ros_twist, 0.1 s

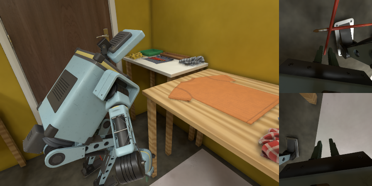R 195 -368 221, 1 0 -100, 34 -94 0, 24. L 35 223 122, -6 -13 -99, -41 -90 14, 18. Base. Camera -159 -841 1127, 54 72 -44, 78 -63 -6

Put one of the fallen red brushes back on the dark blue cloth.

right_twist: {linear: {x: 0.000, y: 0.000, z: 0.000}, angular: {x: 0.00, y: 0.00, z: 0.00}}
right_gripper: {position: 0.024}
left_twist: {linear: {x: 0.008, y: -0.015, z: -0.030}, angular: {x: 0.00, y: 0.00, z: 0.00}}
left_gripper: {position: 0.018}
cmd_vel: {linear: {x: 0.000, y: 0.000}, angular: {z: 0.00}}
